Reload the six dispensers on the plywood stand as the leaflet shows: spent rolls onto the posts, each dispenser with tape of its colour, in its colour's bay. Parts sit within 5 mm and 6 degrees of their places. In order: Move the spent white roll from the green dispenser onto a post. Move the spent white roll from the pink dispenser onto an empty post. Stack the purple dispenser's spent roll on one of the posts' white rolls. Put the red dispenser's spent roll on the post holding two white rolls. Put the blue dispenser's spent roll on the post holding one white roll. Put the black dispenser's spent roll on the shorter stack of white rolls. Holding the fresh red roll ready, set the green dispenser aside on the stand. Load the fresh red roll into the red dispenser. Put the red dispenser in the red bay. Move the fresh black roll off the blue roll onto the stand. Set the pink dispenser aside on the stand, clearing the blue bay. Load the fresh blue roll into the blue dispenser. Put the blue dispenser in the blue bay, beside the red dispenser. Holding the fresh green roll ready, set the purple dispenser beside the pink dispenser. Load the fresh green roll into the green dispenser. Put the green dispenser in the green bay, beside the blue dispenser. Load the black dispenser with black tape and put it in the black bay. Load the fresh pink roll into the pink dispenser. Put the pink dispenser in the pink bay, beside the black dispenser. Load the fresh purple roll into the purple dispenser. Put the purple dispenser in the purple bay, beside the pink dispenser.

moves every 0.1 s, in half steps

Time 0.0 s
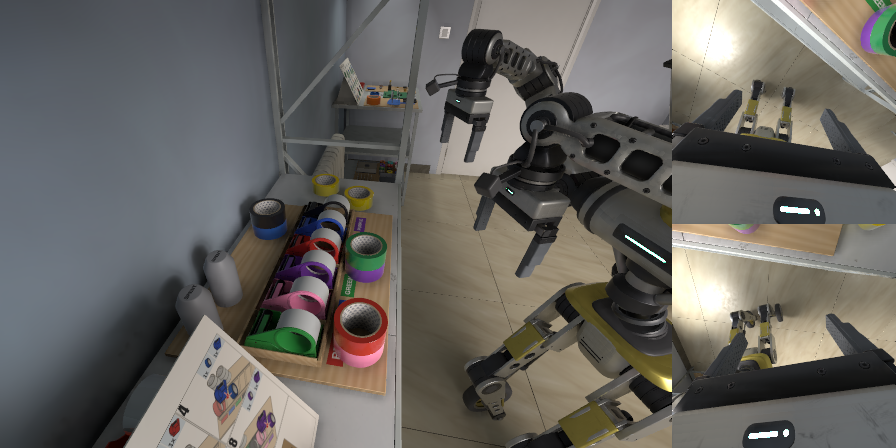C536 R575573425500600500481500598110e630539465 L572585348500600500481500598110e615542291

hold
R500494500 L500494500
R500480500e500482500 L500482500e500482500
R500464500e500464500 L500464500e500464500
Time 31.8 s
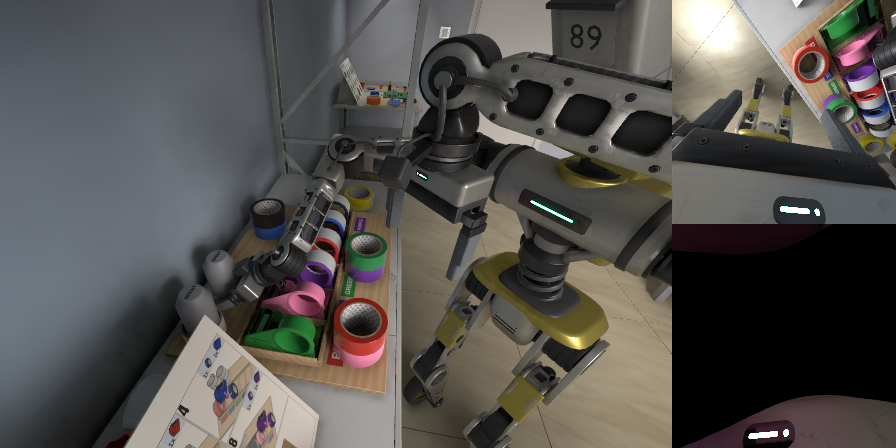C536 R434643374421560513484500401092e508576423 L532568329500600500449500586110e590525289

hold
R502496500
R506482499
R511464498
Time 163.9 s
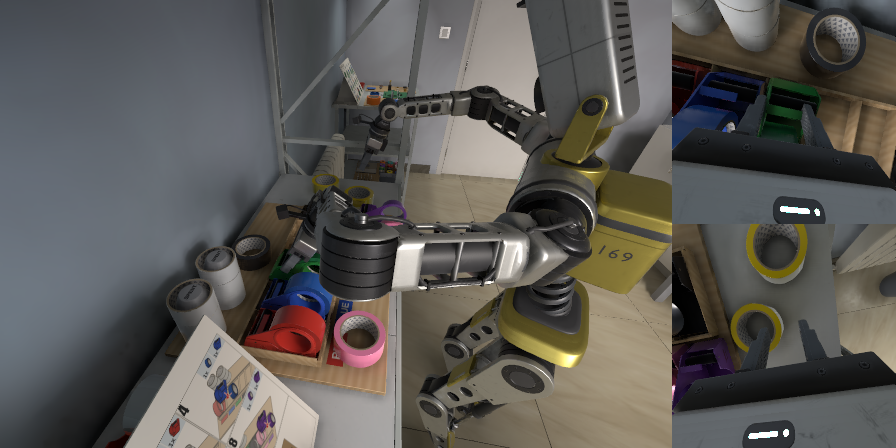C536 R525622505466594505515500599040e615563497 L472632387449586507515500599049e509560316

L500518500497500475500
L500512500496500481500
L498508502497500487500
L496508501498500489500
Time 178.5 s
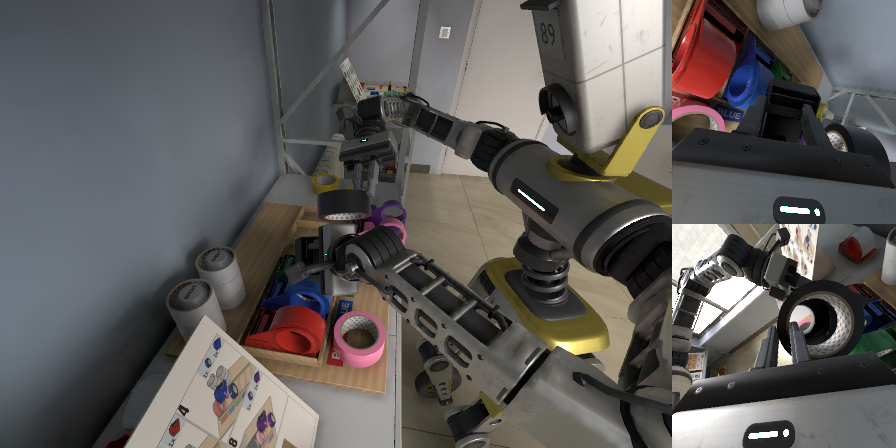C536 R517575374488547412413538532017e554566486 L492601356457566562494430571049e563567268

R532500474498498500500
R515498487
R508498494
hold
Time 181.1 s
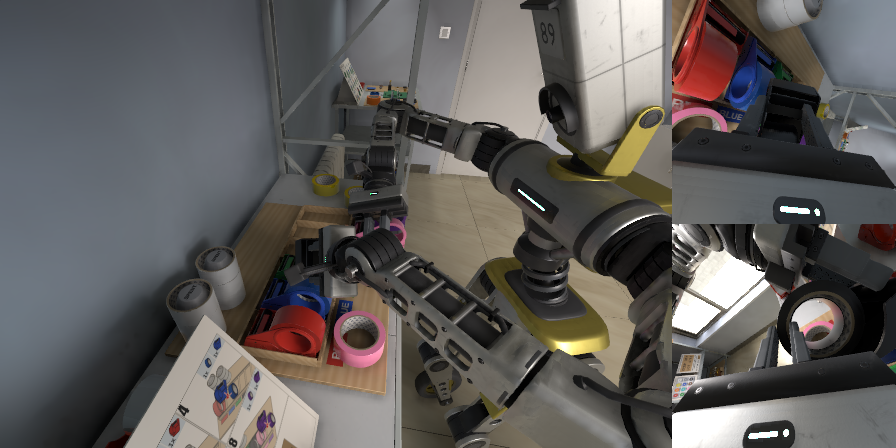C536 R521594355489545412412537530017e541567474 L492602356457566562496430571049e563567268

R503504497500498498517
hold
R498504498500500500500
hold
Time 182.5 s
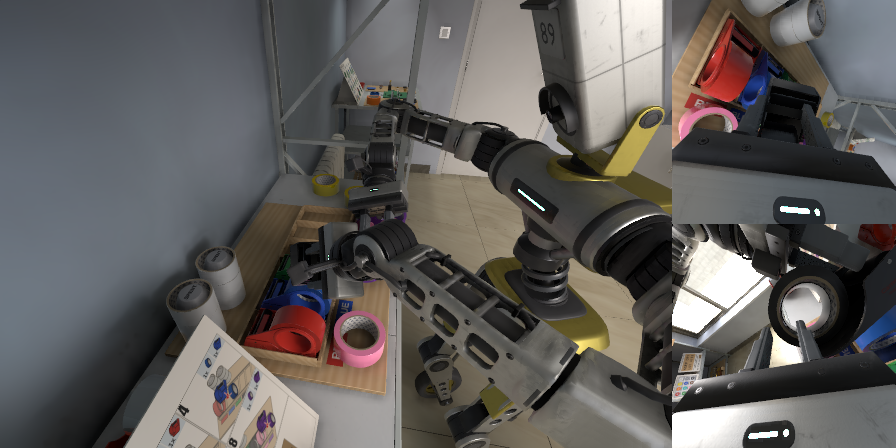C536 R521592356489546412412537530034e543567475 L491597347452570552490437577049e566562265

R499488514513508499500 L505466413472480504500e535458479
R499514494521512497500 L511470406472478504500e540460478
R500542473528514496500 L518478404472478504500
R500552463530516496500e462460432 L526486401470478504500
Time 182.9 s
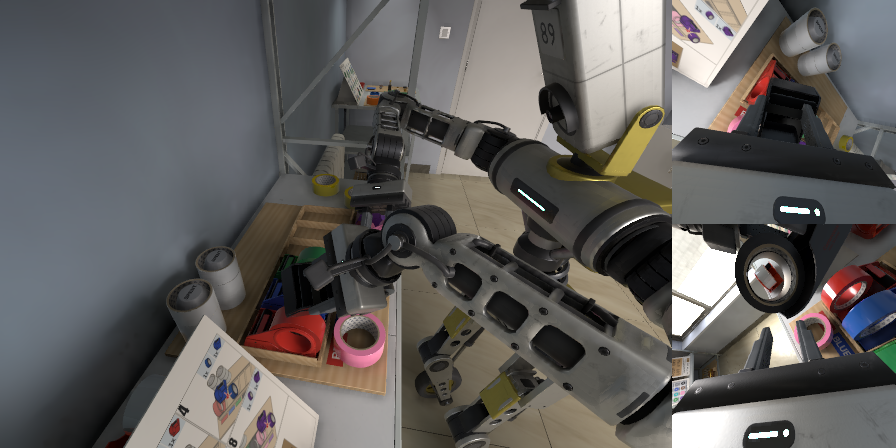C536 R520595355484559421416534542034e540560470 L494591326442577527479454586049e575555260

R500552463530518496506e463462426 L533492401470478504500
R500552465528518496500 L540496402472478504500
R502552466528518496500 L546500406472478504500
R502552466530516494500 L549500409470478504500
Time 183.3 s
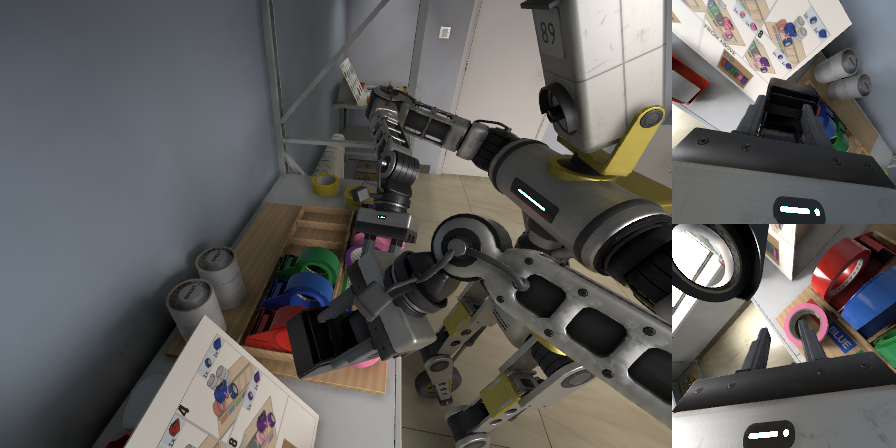C536 R520607347476575438424525560040e532554453 L502590305437577500466472590049e587554253

R502550466530516494500 L555498412470478504500
R504548466530518496500 L560498415470478504500e554506479
R504550466530518496500 L561498421472480504500
R504548466528516496500e497498403 L554496432477482503500
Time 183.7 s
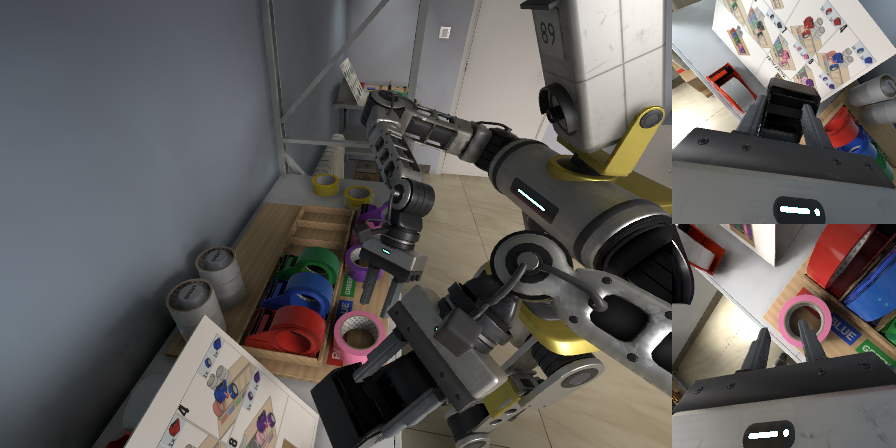C536 R521618339473588461433512574040e528553431 L515590286436572473452490587049e599556248

R503546468526514496500e504500411 L545498447481484502500
R501536476521512497500 L531498464485488501500
R502524484515508499500 L519500478492494500500
R500514492508504500500 L511498488496498499500
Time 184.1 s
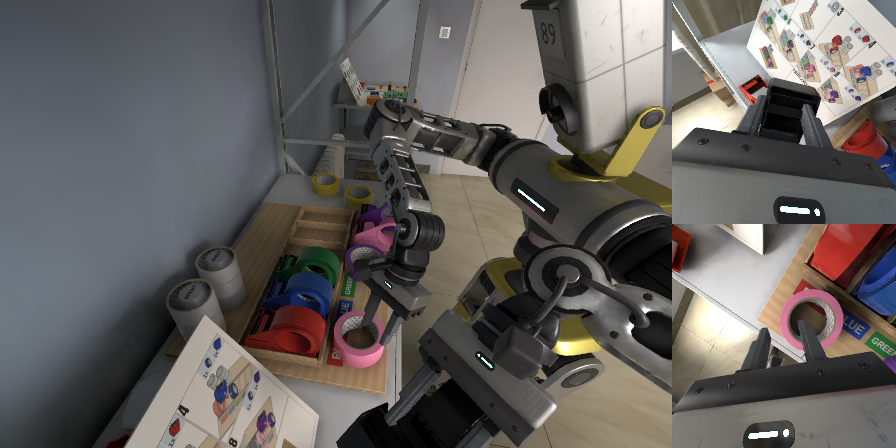C536 R521625334472593477440502580040e529553415 L522589277438567460445499583049e605559246

R501506496 L505498495
R500502498
L502500500
hold
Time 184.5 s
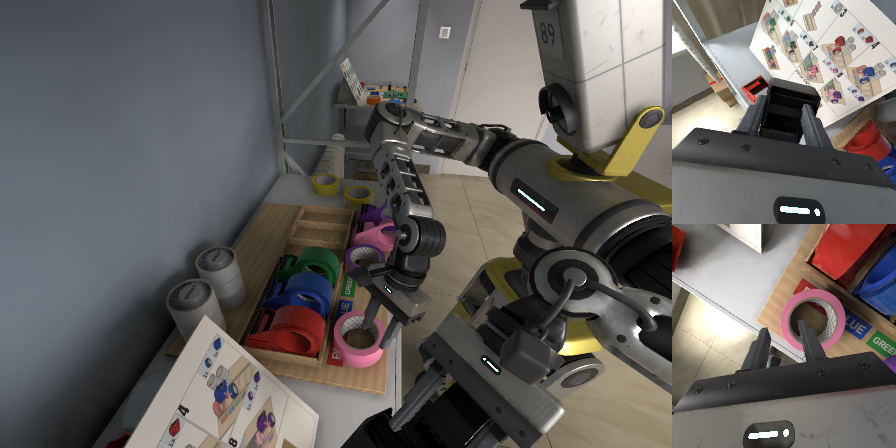C536 R521627333472594480441500581040e530554413 L523589276438567459444500583049e606560246

hold
R500514500500502500500
R500532500
R502544500
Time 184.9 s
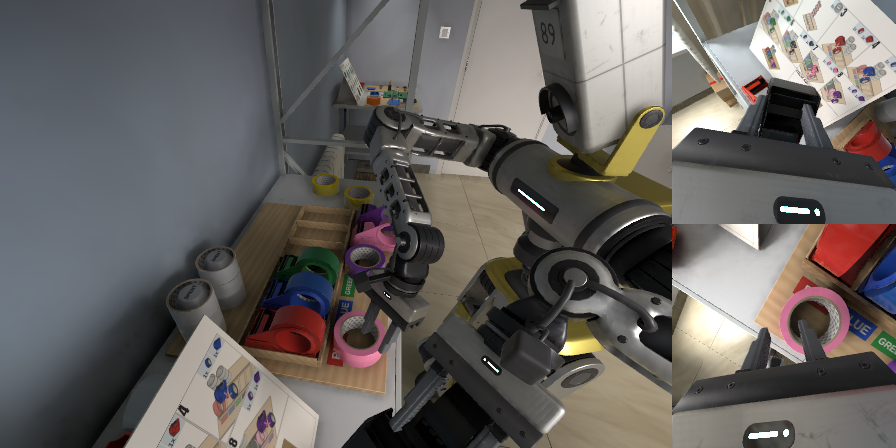C536 R521632333472594480442500581040e529556412 L523589276438567459444500583049e606560246

R502546500 L500498502500498500500
R500538500
R500528500
hold
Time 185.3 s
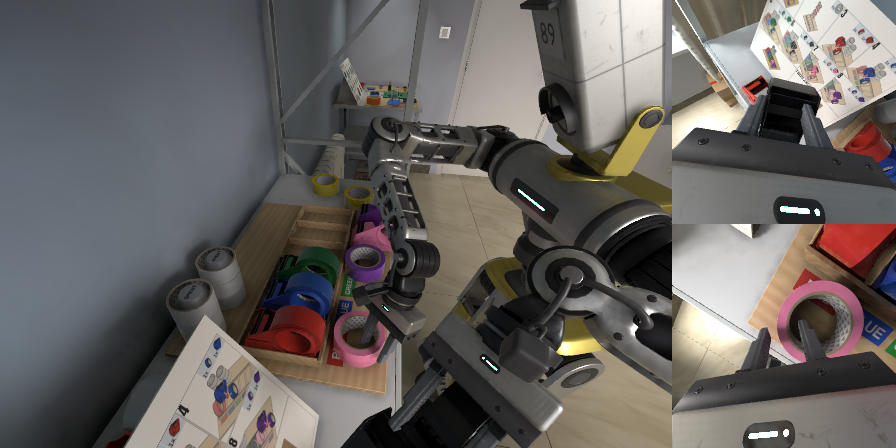C536 R521639333472594480442500581040e529561411 L523589276438567458444500583049e605559246

R502504500
R500500502
R500500502500500498460
hold
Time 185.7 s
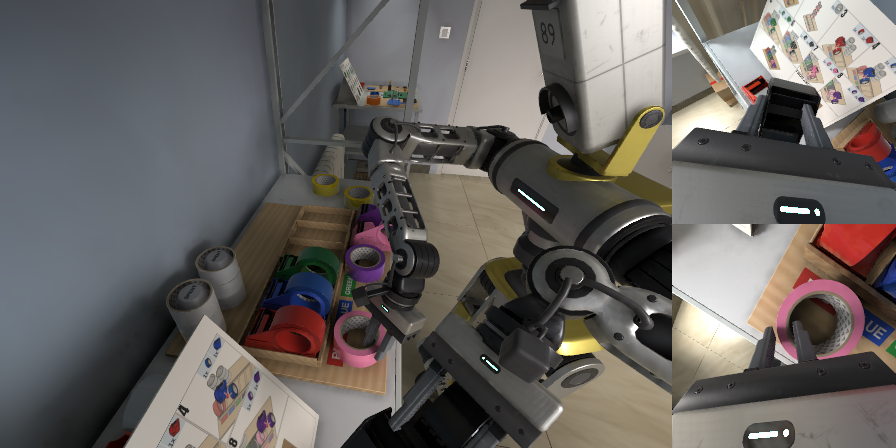C536 R521639333473594480442500581017e528561411 L523589276438567458444500583049e605559246

R500500500
hold
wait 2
R500484500 L494500507
R503464503e503474505 L486500517
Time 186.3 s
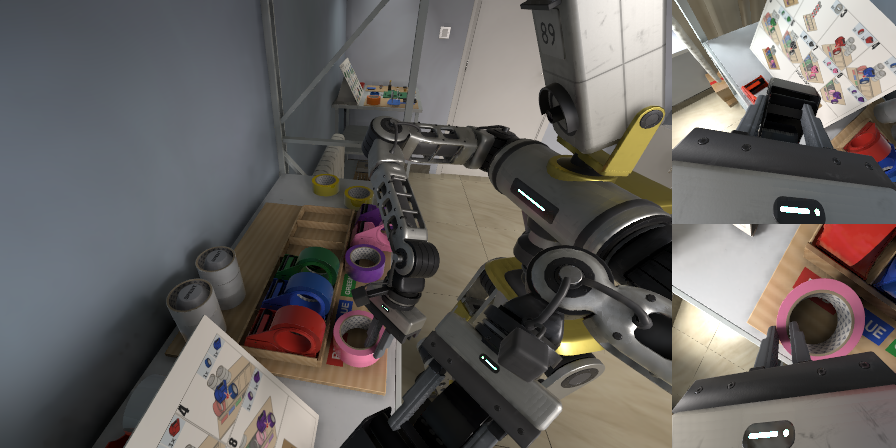C536 R521638333473594480442500581016e528561411 L522589277438567458444500583049e604559246

R515442514500500502500e505458515 L477498528
R529428525498498502500e505452532 L469498536
R533426544493496503500e505450561 L463498545
R527432563487496505500e505456589 L458498550
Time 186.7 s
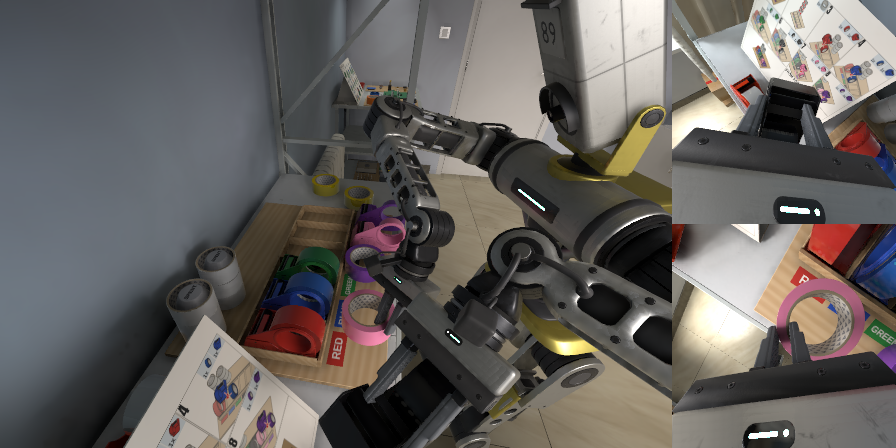C536 R526624339472593477441502580017e529551419 L515589284438567458443500582049e593554250

R518442576478494505500e507472616 L461498547
R508448582474490504500e516486637 L469498538
R503452585474490506500 L480498526
R503456587472490508500 L486498517
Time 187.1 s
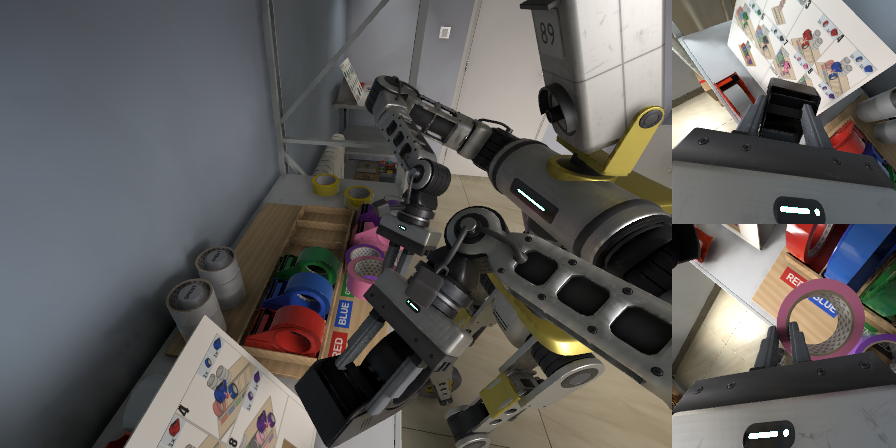C536 R529612357470586458435514575016e533547449 L508589292438567458444500583049e583550256

R501456588472490508500 L492498508
R501456588472490506500 L499498504
R501456586472490506500
R501456586472490508500
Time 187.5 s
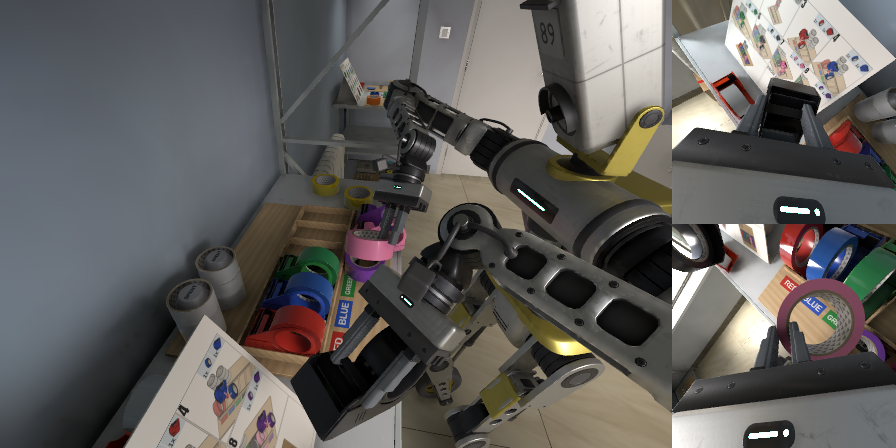C536 R529602376470572438429526565016e551557482 L507589294438567458444500583049e582550257

R501454588472490508500
R499454588472490508500
R498458584472492506500
R499462576476492505500
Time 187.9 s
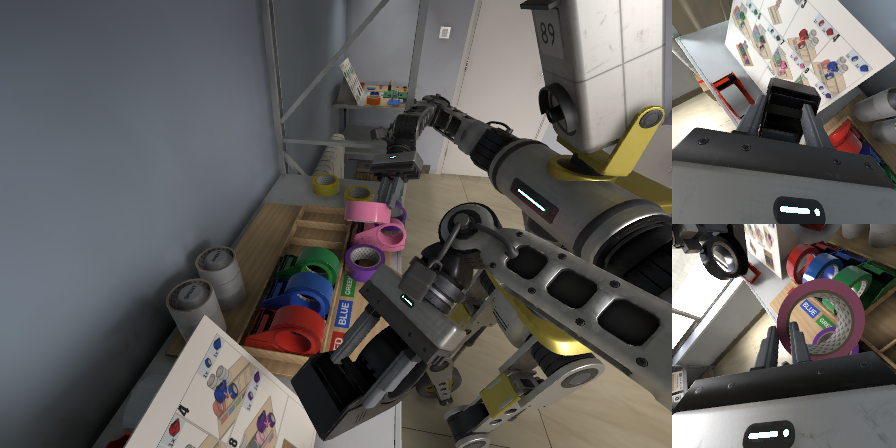C536 R530592395471555422423535553017e582571500 L507589294438567458444500583049e582550257

R499470557483494504500
R499480539487496503500
R500490518
hold
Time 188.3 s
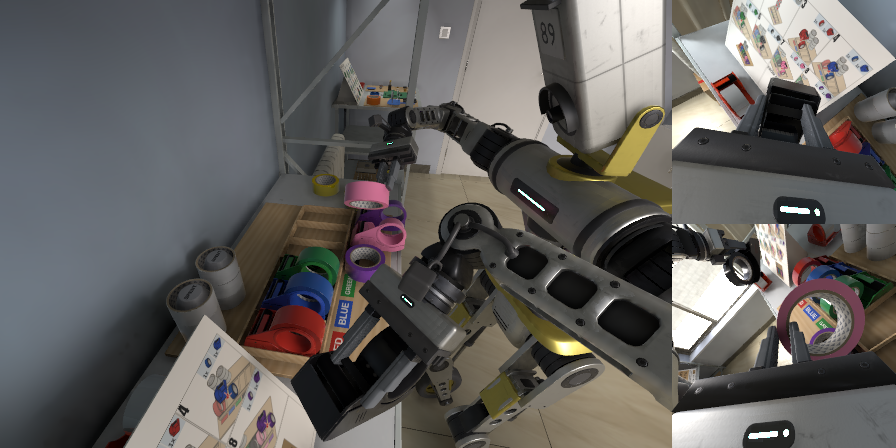C536 R530588405473546416420538547017e594576502 L507589294438567458444500583049e582550257

R498498500
hold
B500500499
R502500500500500502500 B500500494
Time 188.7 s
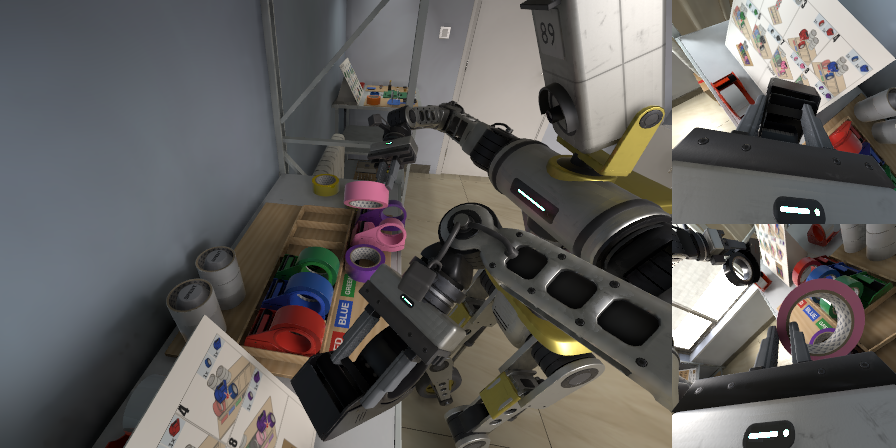C536 R530588405473546416420538547016e594576502 L507589294438567458444500583049e582550257

B500500484
B500500472
L499498504 B500500460
R500498502 B500500451
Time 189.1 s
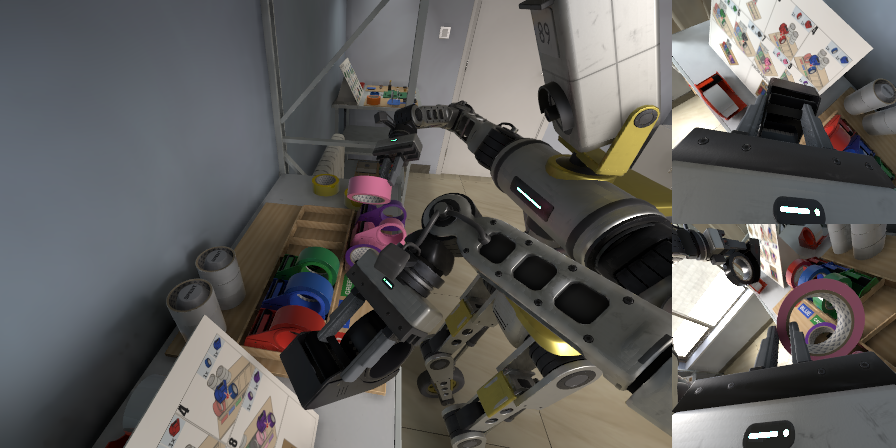C536 R533588412466546418424538553016e604576504 L501589303435567463451500587049e572550261

B500500443
R502498502 B500500436
L502498502500502500500 B500500430
B500500426
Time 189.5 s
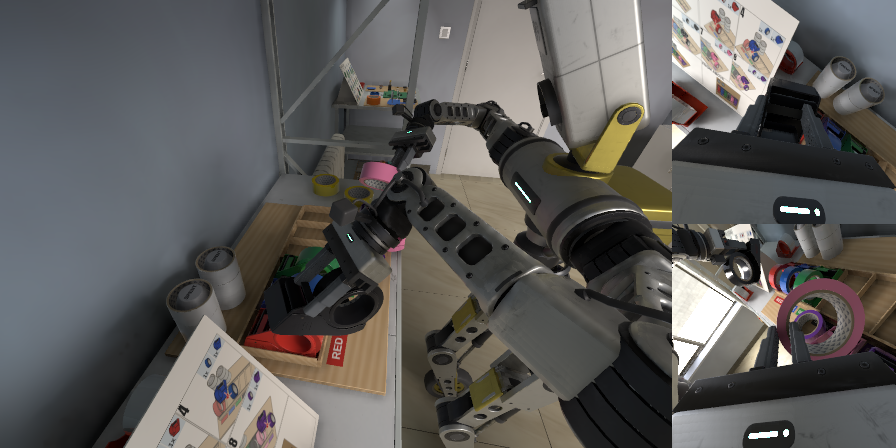C536 R541588429450546426436538567016e630576505 L489589328429567477469500595049e551550273

B500500424
R500500500 B500500425
B500500427
B500500431
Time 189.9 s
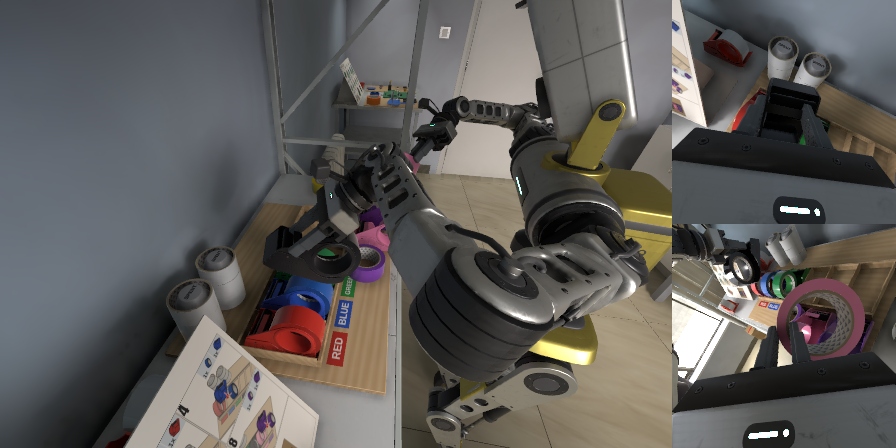C536 R556588446435546440453538580016e660576499 L482589360426566494492500600049e529550292

B500500436
B500500443
B500500452
B500500462
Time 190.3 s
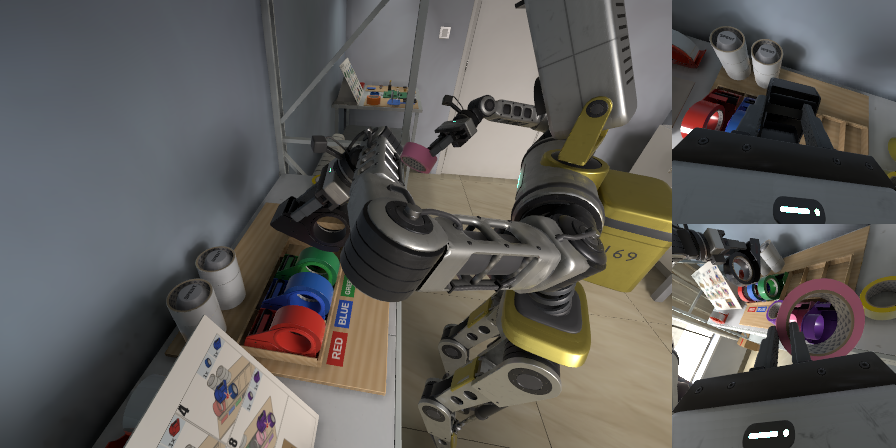C536 R570588456425546453468538587016e681576490 L482589386426566508510500599049e515550310

L500498498 B500500472
R498498498 B500500484
L499500496
R498500498
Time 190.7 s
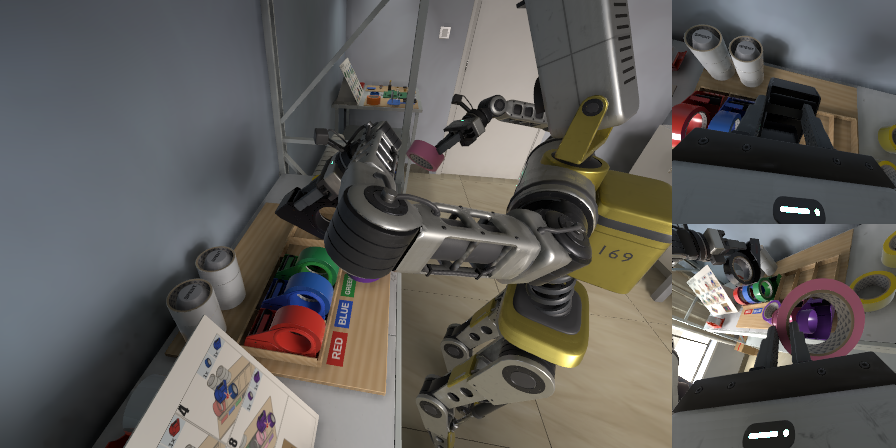C536 R574588459422546457473538589016e688576487 L482589393426566512516500599049e512550315

L500500498
L502498500
hold
hold
L498504508
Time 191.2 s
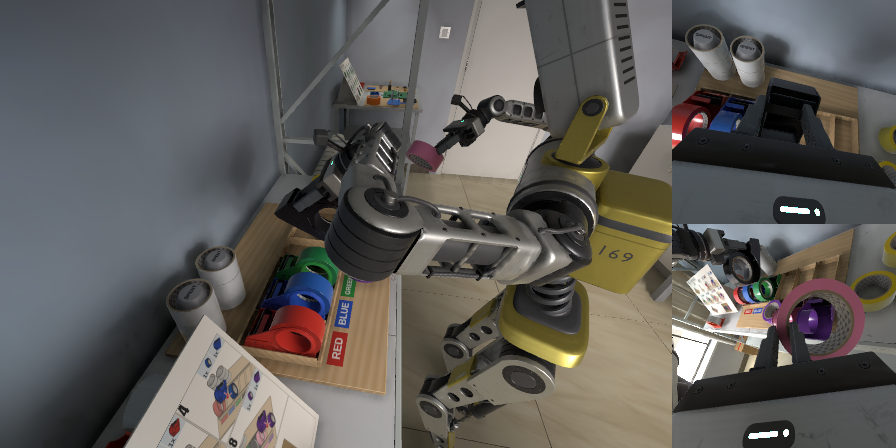C536 R574588459423546457473538589016e687576487 L482589393426566512516500599049e512550315

L496512520
L493522529
L492530535
L489544539
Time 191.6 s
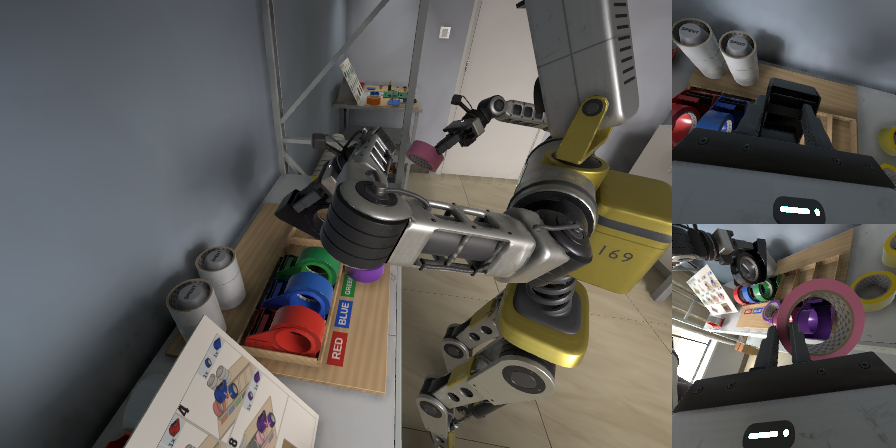C536 R574588459422546457473538589016e687576487 L481594399426566512516500599049e510551321

L489558541
L492564537500502500500e488522542
L493564531e491522539
L495556521e492522525
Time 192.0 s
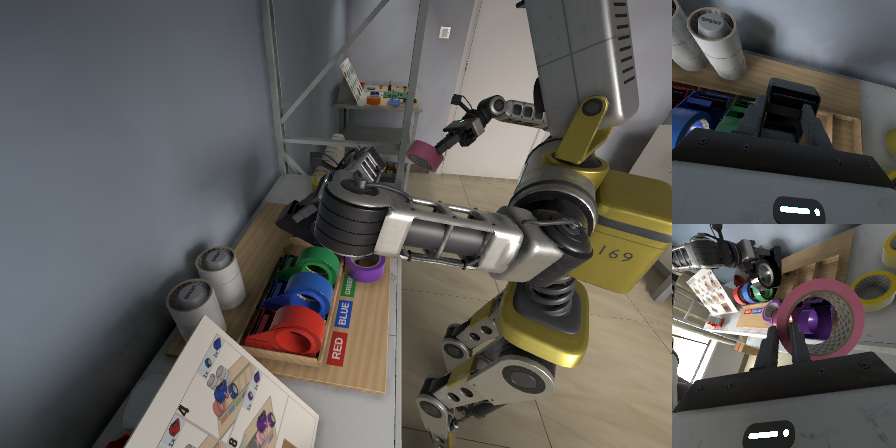C536 R574588459422546457473538589016e687576487 L478606406426566512516500599049e507556331

L497546514e494522517
L500534508e496518516
L501522504e498510508
L500510502
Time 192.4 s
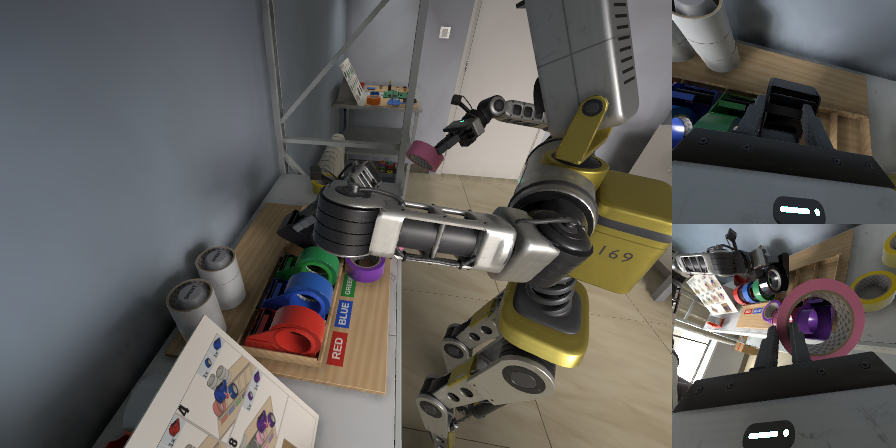C536 R574588459422546457473538589016e687576487 L478616409426566512516500599049e506560334

hold
L502498500
hold
hold
hold
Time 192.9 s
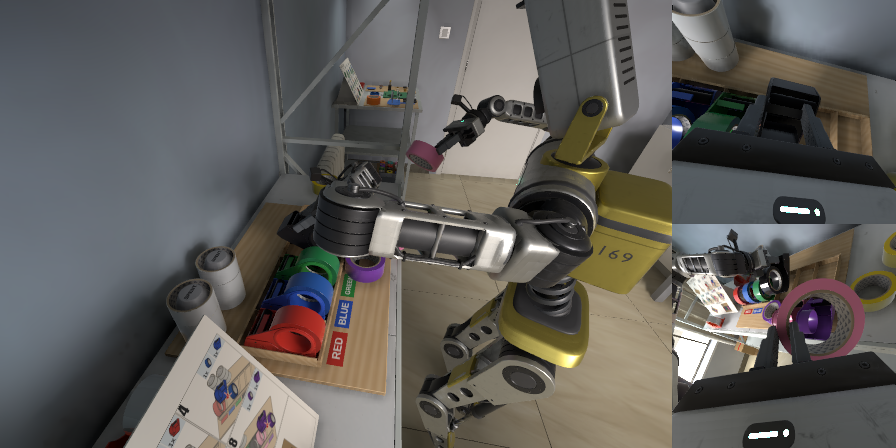C536 R574588459422546457473538589016e687576487 L478617409426566512516500599049e506560334

L500510500
L500524500
L500532498
L500532498501498496500
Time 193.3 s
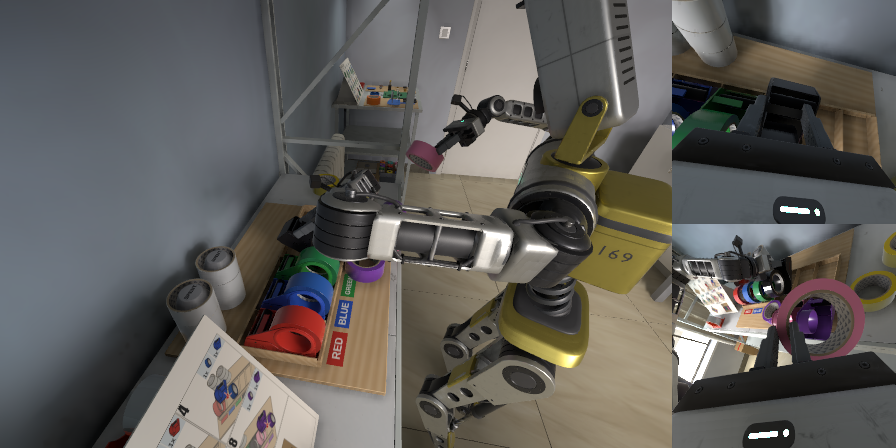C536 R574588459422546457473538589016e687576487 L477622409426567512516500599049e506563335

L500530500499498487500
L498528502497500477500
L496526501496500470500e500500500
L496526499495500468500
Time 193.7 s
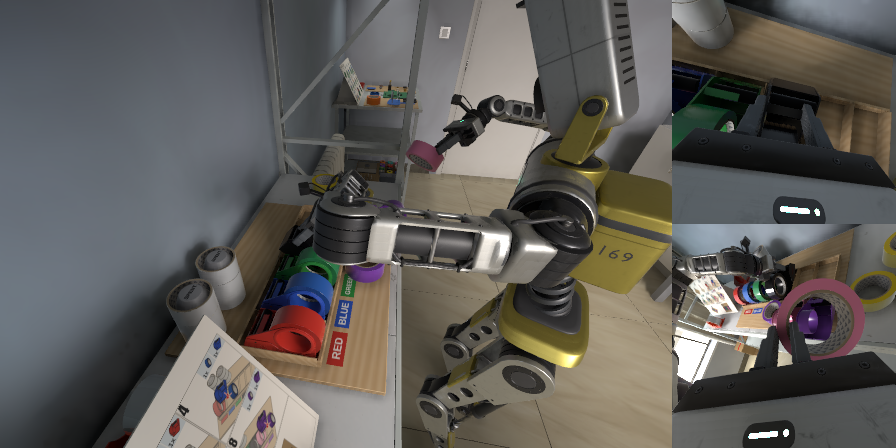C536 R574588459422546457473538589016e687576487 L477629410439579510515499599049e506565335

L498524500495500466500
L498524500495500466500
L498516502496500474500
L500510502498502483500
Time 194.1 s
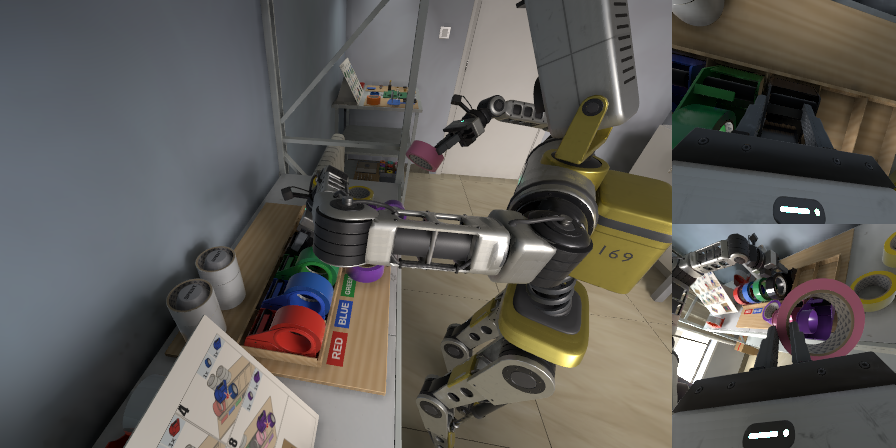C536 R574588459422546457473538589016e687576487 L476633410457590507515500599049e506567336

L498508502499500487500
L496506499498500489500
L498504500499500494500
hold
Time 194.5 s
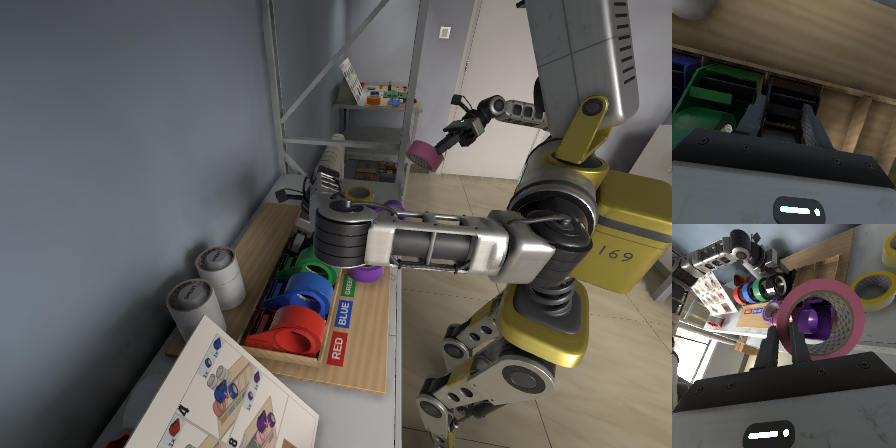C536 R574588459422546457473538589016e687576487 L475635410464593506515499599049e505568337

hold
L500500500500500500511
hold
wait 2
L500498498
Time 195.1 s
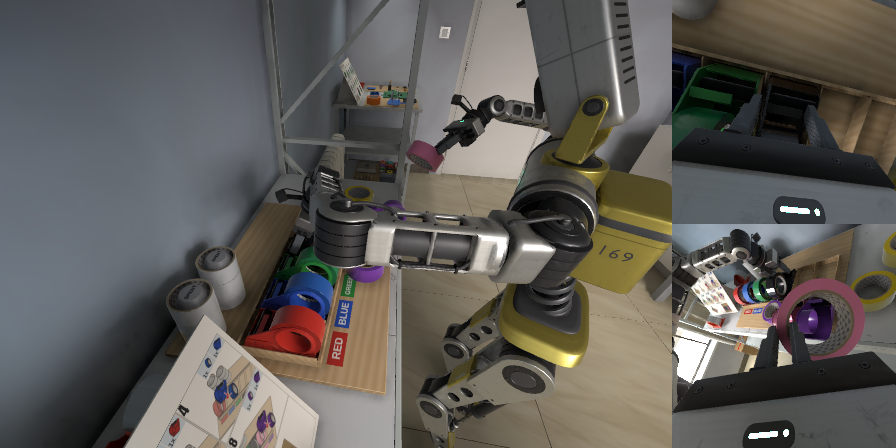C536 R574588459422546457473538589016e687576487 L475635410464593506515499599060e505568337

L507486497
L513466499
L515442497e504466493
L519426498
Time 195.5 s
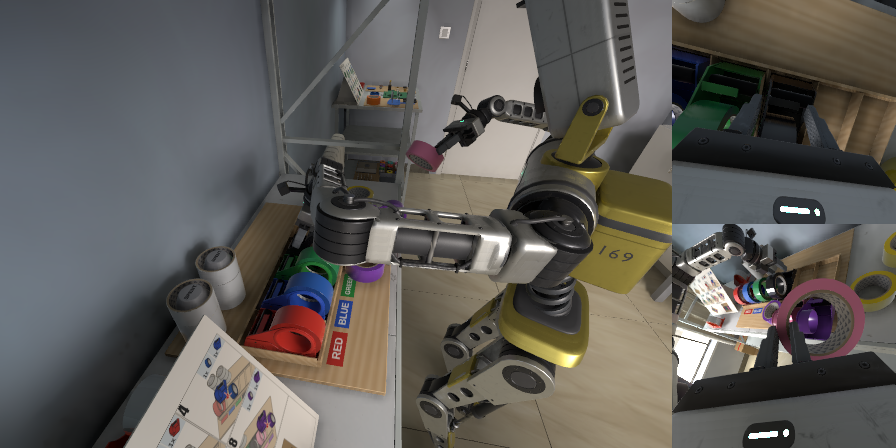C536 R574588459422546457473538589016e687576487 L477630410464593506515499599060e506564335

L536426506
L556438517
L574460527
L589484532
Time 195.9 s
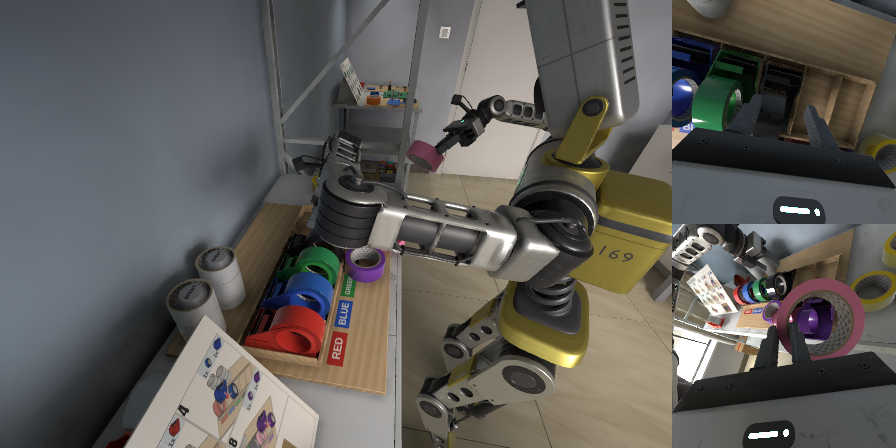C536 R574588459422546457473538589016e687576487 L489614413463593507515499599060e507557337

L595498534e506482544
L595504532500502500500
L595512532
L593518531498500500500
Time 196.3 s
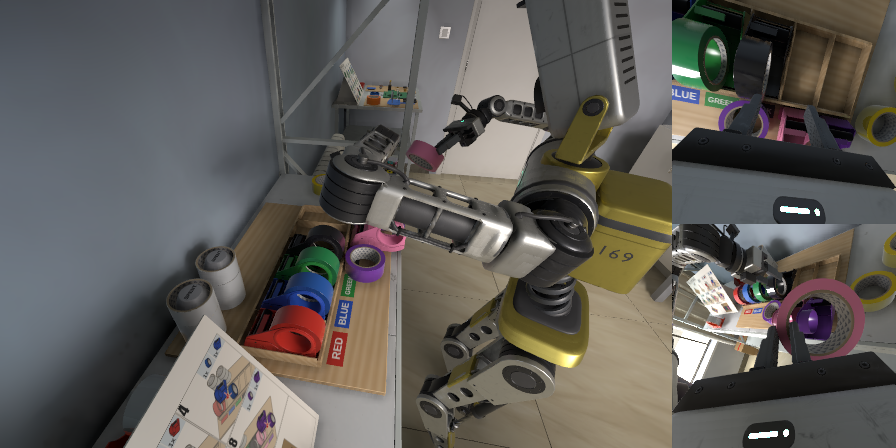C536 R574588459422546457473538589016e687576487 L511615420463593507516499599060e509555348

L586522529
L576526525
L555522519e513502542
L532516511
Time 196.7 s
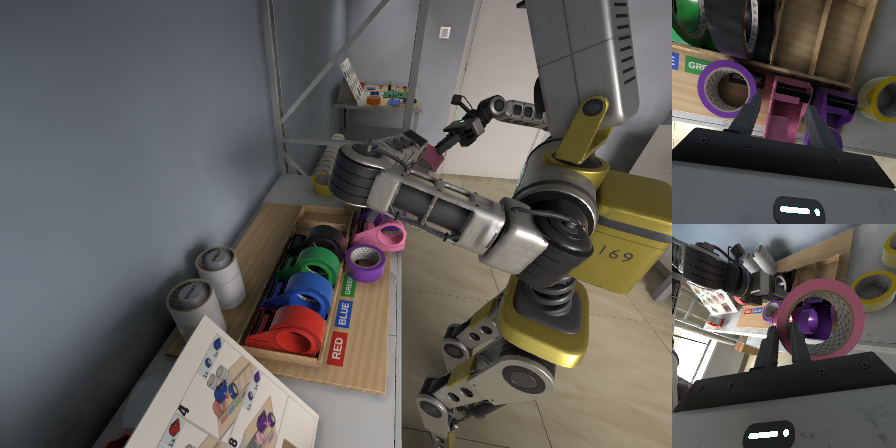C536 R574588459422546457473538589016e687576487 L527620425463593506516500599060e512556361

L515508505
L507504504
hold
hold
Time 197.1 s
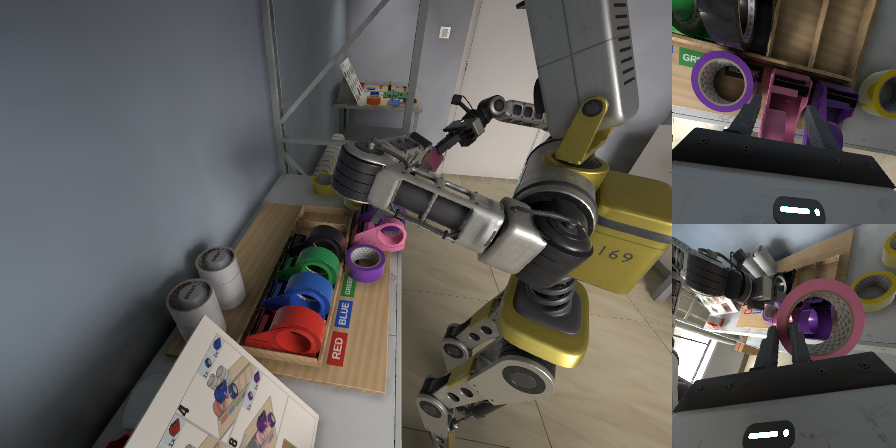C536 R574588459422546457473538589016e687576487 L529621426463593506516500599060e513556363

hold
L496510501
L489524502500502500500
L483534502
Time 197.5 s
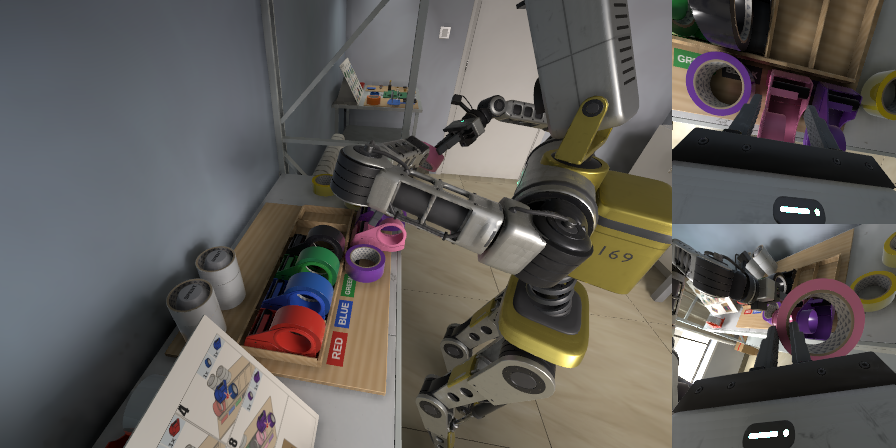C536 R574588459422546457473538589016e687576487 L528625427463593506517500599060e512558363

L481540504
L481540504
L483536502
L487528503
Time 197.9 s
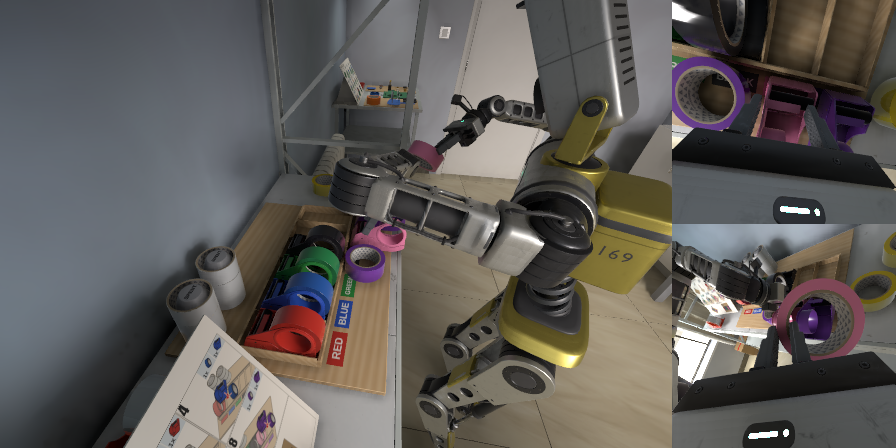C536 R574588459422546457473538589016e687576487 L524633427463593506517500599060e511563363

L493520503502502500500
L496510501
L498502500
hold
